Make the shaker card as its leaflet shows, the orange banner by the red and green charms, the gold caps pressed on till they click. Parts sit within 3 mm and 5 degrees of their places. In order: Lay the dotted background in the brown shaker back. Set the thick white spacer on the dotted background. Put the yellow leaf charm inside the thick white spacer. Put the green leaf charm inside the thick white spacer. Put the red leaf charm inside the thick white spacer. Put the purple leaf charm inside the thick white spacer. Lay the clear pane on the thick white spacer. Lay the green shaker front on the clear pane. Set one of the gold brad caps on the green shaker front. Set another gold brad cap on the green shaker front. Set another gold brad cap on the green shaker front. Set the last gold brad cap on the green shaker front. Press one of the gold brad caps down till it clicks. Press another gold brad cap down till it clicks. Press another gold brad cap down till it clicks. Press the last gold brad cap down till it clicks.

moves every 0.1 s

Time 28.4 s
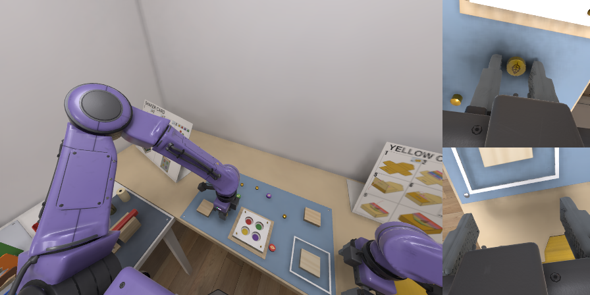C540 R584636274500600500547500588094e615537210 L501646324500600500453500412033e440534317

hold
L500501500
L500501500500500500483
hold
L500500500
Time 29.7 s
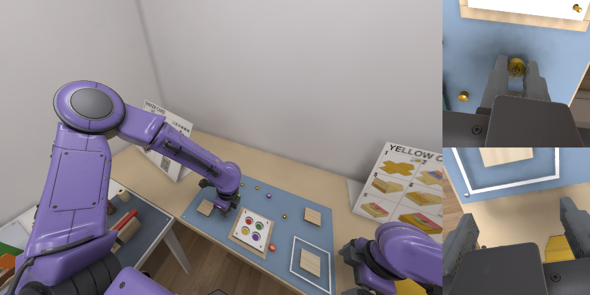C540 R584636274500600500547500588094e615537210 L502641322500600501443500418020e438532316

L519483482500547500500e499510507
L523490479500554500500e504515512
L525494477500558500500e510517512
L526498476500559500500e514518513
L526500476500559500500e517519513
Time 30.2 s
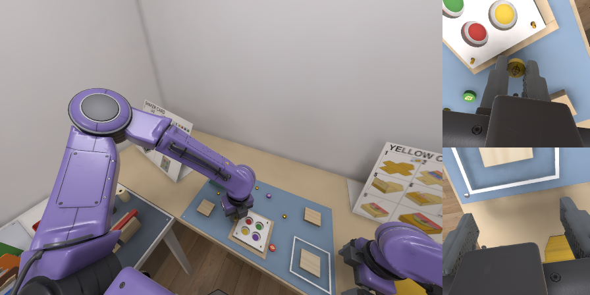C540 R584636274500600500547500588094e615537210 L510637314500600500404500474020e439537319

L525504476500558500500e519520513
L523507478500556500500e519522513
L519513482500548500500
L514517486499537500500
L508518492499524500500
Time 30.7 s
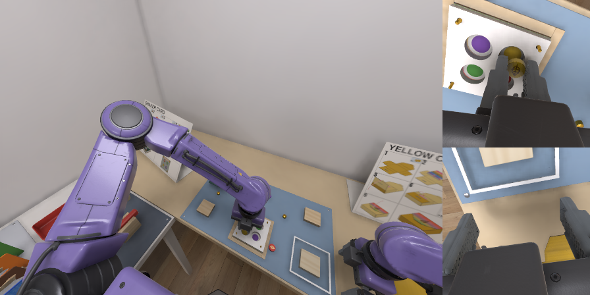C540 R584636274500600500547500588094e615537210 L518641307499600500407499536020e446544324

L504515495
L502510498500505499500
hold
L500502500
hold
hold
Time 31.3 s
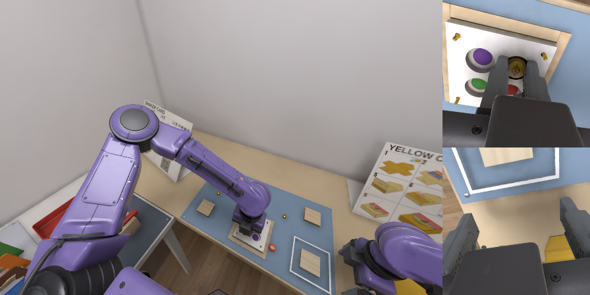C540 R584636274500600500547500588094e615537210 L519644307500600500410500543020e448547325

L500500500500500500513
hold
hold
hold
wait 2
L500495500500499500500
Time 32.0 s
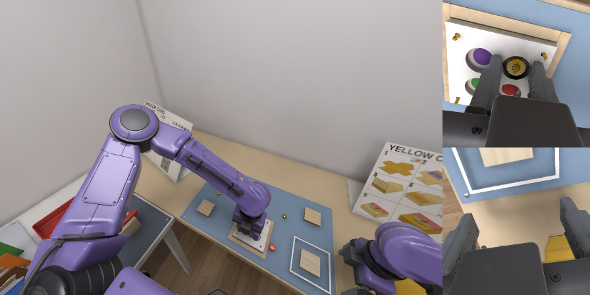C540 R584636274500600500547500588094e615537210 L519644307500600500410500543033e448547325

L500488501500498500500
L499481509500492500500
L498478522500483500500
L496480539500474500500
L496485553500466500500e485495498
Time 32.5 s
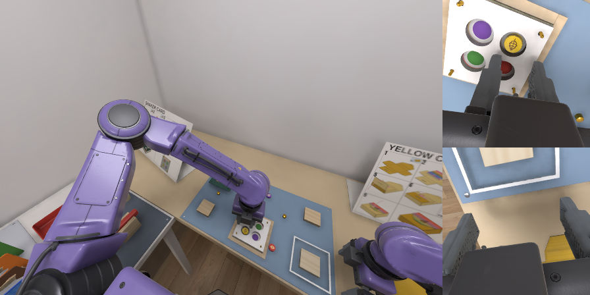C540 R584636274500600500547500588094e615537210 L518638313500600500404500527033e445544324

L495491562500462500500e488500500
L495496567500459500500
L495500564500461500500
L495502558500464500500
L496504546500471500500
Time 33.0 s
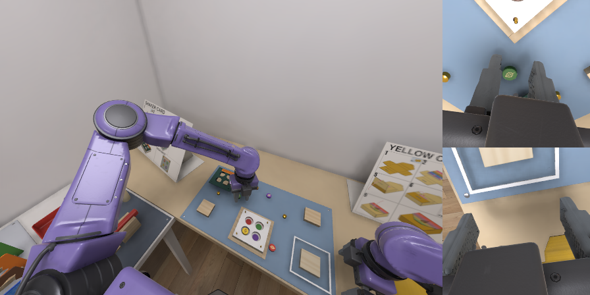C540 R584636274500600500547500588094e615537210 L517637336500600500402500478033e442544324

L497506534501478500500
L498506521501486500500
L499505511
hold
hold
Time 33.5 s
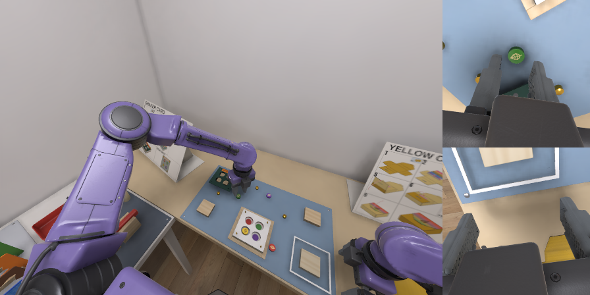C540 R584636274500600500547500588094e615537210 L516639343500600500407500463033e443545324

hold
hold
L499509500
L499518501
L499524501e504515507
L500523501e504513506
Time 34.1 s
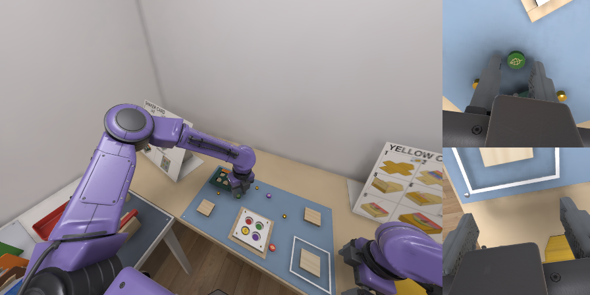C540 R584636274500600500547500588094e615537210 L516643343500600500407500463033e444547325

L500517500
L500510500
hold
hold
L500501500
L500501500500500500483
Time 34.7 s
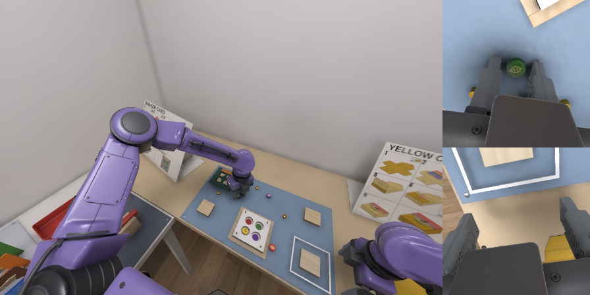C540 R584636274500600500547500588094e615537210 L516647343500600500407500463033e445550326

hold
hold
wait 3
L500493500
L500486499
L503476493500498500500
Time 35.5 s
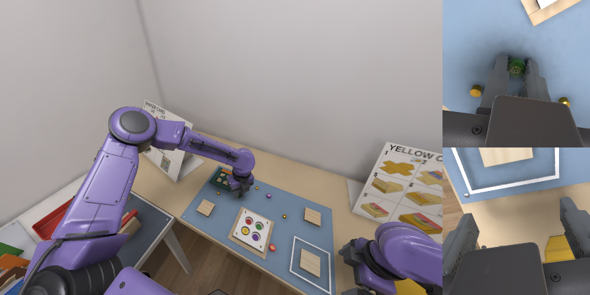C540 R584636274500600500547500588094e615537210 L516645343500600500407500463021e445549326

L507472484500496500500
L515475469499493500500
L523481455499491501500
L528490445499489501500e528481486
L530495441500488500500e533483485
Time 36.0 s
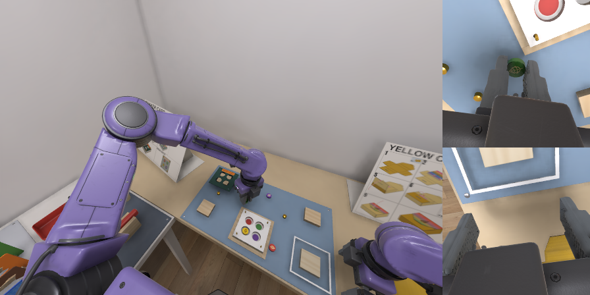C540 R584636274500600500547500588094e615537210 L523637330500600500411500454021e449541322

L530502440500488500500e535486485
L528506443500489500500e537489484
L522514454500491500500
L516519467499493500500
L509519481
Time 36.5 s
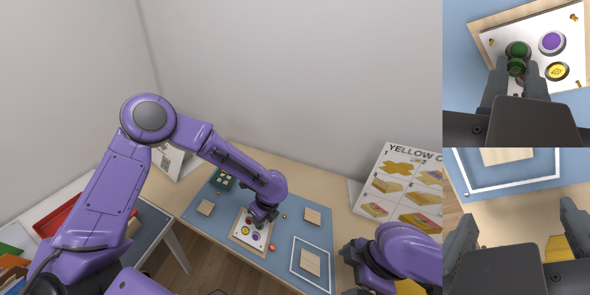C540 R584636274500600500547500588094e615537210 L531641312499600500418500443021e462538317

L504516491
L501510497500499499500
hold
hold
hold
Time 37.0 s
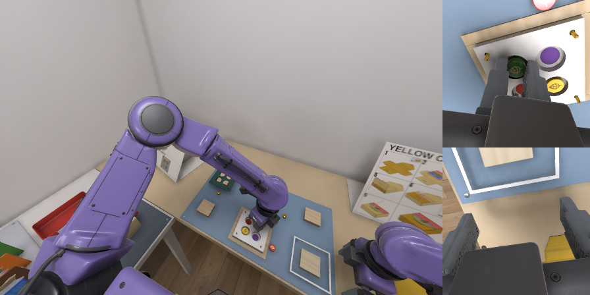C540 R584636274500600500547500588094e615537210 L532644311500600500418500442021e465539316

hold
L500500501500500500513
hold
hold
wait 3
L500495499500499500500
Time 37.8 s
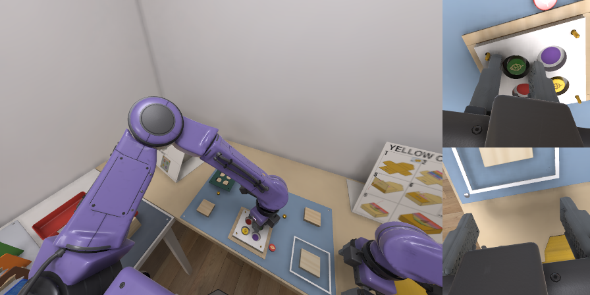C540 R584636274500600500547500588094e615537210 L532644311500600500418500442034e465539316

L500486499500497500500
L504479490500490500500
L511476476500480500500
L518481463500472500500
L522489455500468500500e529481469
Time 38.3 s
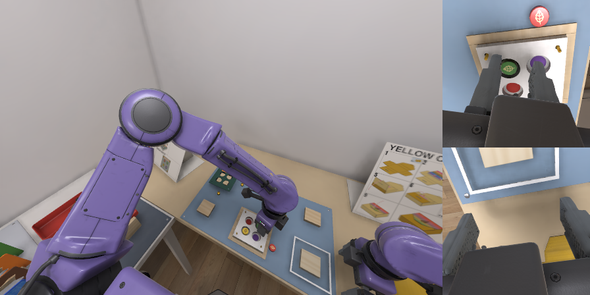C540 R584636274500600500547500588094e615537210 L535637304500600500431500428034e466534311

L520498458500470501500
L515505468500476500500
L509507480500484500500
L505505490
hold
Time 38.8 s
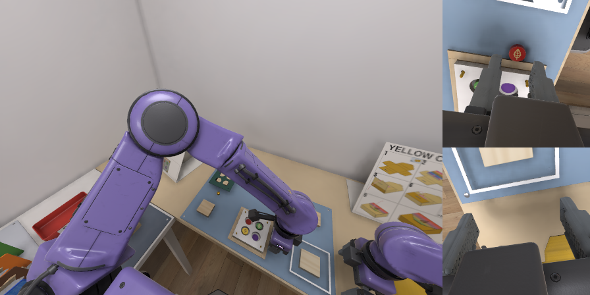C540 R584636274500600500547500588094e615537210 L540639294500600501452500412034e475531303

hold
hold
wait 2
L501510499
L503519498
L503524498
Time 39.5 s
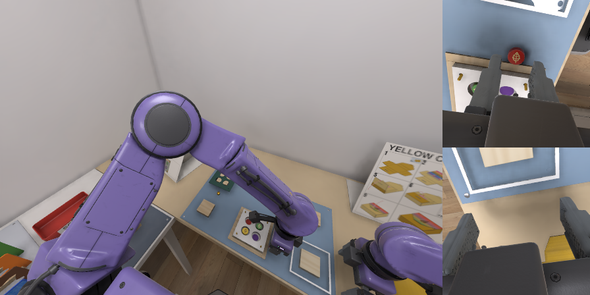C540 R584636274500600500547500588094e615537210 L541641294500600500452500412034e477532303

L502523499
L500517500
L500510500
L500505500
hold
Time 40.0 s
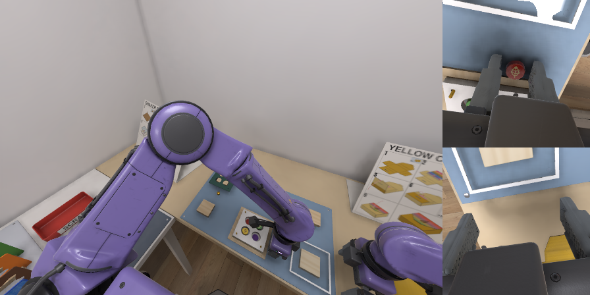C540 R584636274500600500547500588094e615537210 L541647294500600500452500412034e480535303

hold
L500500500499500500483
hold
hold
hold
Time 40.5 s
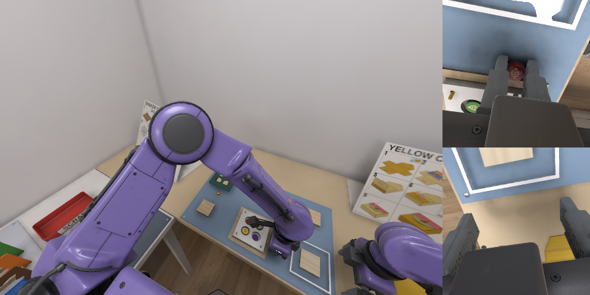C540 R584636274500600500547500588094e615537210 L541647294500600500452500412020e480535303

hold
hold
L500493500
L499485501500498500500
L496477504500489500500
L492473509500478500500
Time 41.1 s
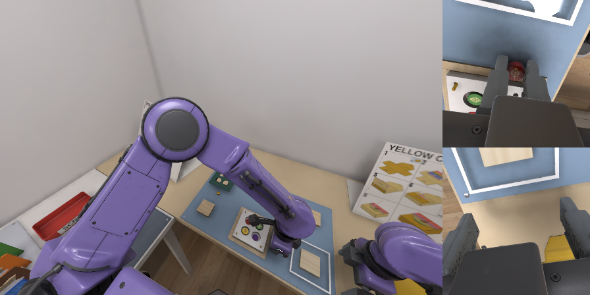C540 R584636274500600500547500588094e615537210 L541643294500600500456500410020e479533303

L486476517500464500500
L481482524500454500500e483480489
L478489529500446500500e486482488
L476495532500443501500e488484488
L475498532500441501500e492486487
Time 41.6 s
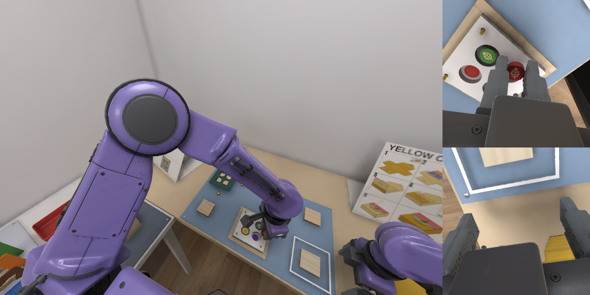C540 R584636274500600500547500588094e615537210 L534637303500600500516500401020e473525299

L475500532500441501500
L475503531501442500500
L477507530501445500500
L481513525501453500500
L486517519500464500500
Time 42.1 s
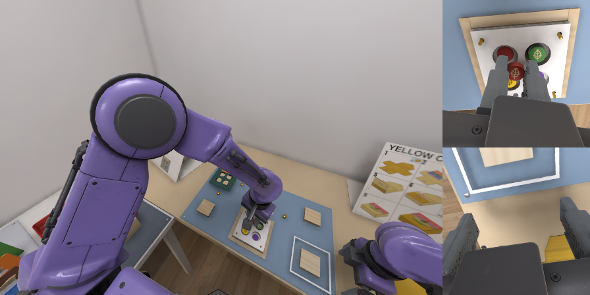C540 R584636274500600500547500588094e615537210 L525639314500600500576500435020e472522294

L492518511500477500500
L496515506
hold
L499505501
hold
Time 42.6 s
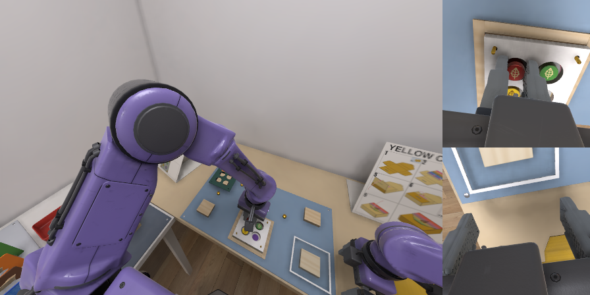C540 R584636274500600500547500588094e615537210 L524644316500600500585500447020e475524294

hold
hold
hold
L500500500500500500513
hold
hold
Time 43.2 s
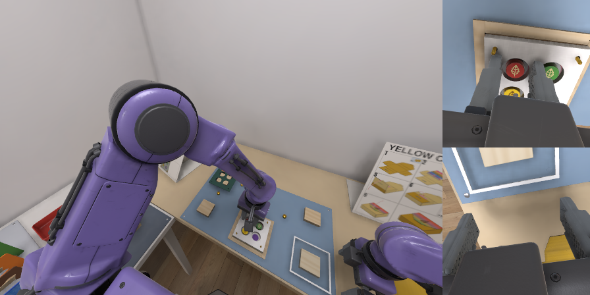C540 R584636274500600500547500588094e615537210 L524644316500600500585500447033e475524294

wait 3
L500495500500501500500
L501487500500502500500
L506480506500509500500
L516478517500520500500
L527481529500531500500
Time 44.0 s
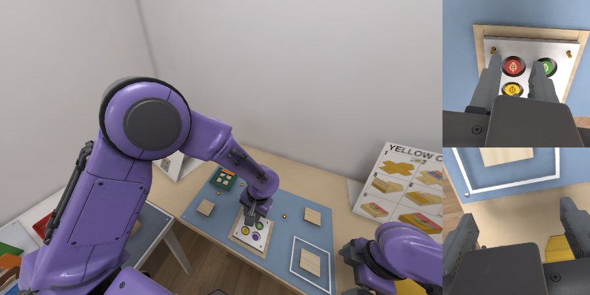C540 R584636274500600500547500588094e615537210 L526639319500600500579500438033e473523295

L537487540500540500500
L543492547500546500500
L547497551500548500500
L545500549500547500500
L540503544500542500500
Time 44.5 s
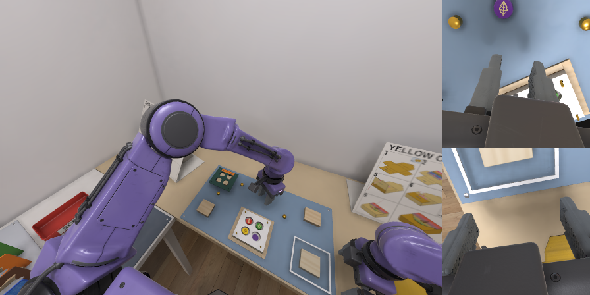C540 R584636274500600500547500588094e615537210 L542636335499600499532500405033e475535308

L532505535501535499500
L523507525501526499500
L515507516501517499500
Le503514506
hold
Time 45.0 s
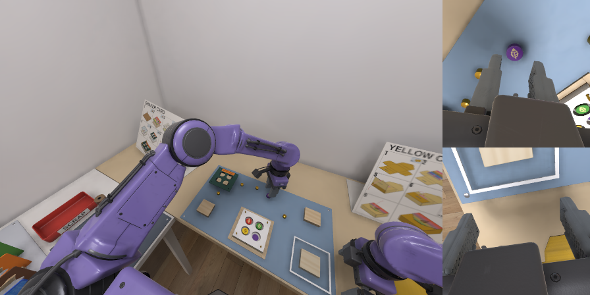C540 R584636274500600500547500588094e615537210 L550639343500600500504500400033e480548313

hold
hold
hold
L501501500500505500500
L501502501500510500500
L501505501500517500500
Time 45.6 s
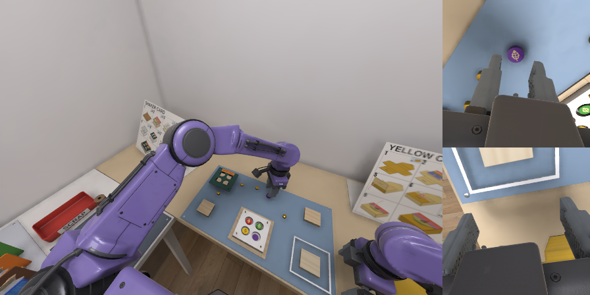C540 R584636274500600500547500588094e615537210 L550639344500600500500500400033e480549314

L501508501500521500500
L500512500500520500500
L500515500500515500500
L500517500
L500517500
